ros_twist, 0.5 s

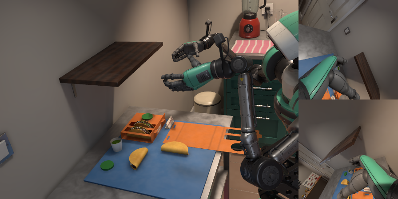R 495 -276 342, 25 95 -18, 97 -26 -1, 96, tips 15 -12 123, 21 106 124, 4 106 125, -13 107 122, -28 104 102. L 519 152 450, 55 -83 -6, -75 -53 39, 96, tips 15 12 123, 21 -106 124, 4 -106 125, -13 -107 122, -28 -104 102. Base. Camera 479 1094 827, 14 -88 -46, -99 -10 -12

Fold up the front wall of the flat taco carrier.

right_twist: {linear: {x: 0.000, y: 0.000, z: 0.000}, angular: {x: 0.00, y: 0.00, z: 0.00}}
right_gripper: {position: 0.096}
right_thumb: {thumb_x: 0.000, thumb_y: 0.000, thumb_z: 0.000}
right_index: {index_x: 0.000, index_y: 0.000, index_z: 0.000}
right_middle: {middle_x: 0.000, middle_y: 0.000, middle_z: 0.000}
right_ring: {ring_x: 0.000, ring_y: 0.000, ring_z: 0.000}
right_little: {little_x: 0.000, little_y: 0.000, little_z: 0.000}
left_twist: {linear: {x: 0.000, y: -0.001, z: 0.000}, angular: {x: 0.00, y: 0.00, z: 0.00}}
left_gripper: {position: 0.096}
left_thumb: {thumb_x: 0.000, thumb_y: 0.000, thumb_z: 0.000}
left_index: {index_x: 0.000, index_y: 0.000, index_z: 0.000}
left_middle: {middle_x: 0.000, middle_y: 0.000, middle_z: 0.000}
left_ring: {ring_x: 0.000, ring_y: 0.000, ring_z: 0.000}
left_little: {little_x: 0.000, little_y: 0.000, little_z: 0.000}
cmd_vel: {linear: {x: -0.001, y: 0.088}, angular: {z: -0.126}}
